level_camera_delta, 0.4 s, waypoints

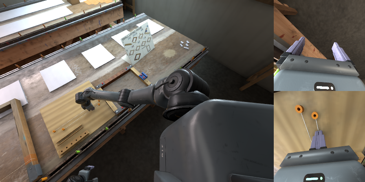R -385 851 311, 0 100 0, 66 0 -75, 1. L -316 870 -157, 0 100 0, -12 0 -99, 94. Base. Head -83 60. Camera 1654, 0 87 50, 100 0 0

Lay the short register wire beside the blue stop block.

R503478503500502500499 L500500500 B500500500
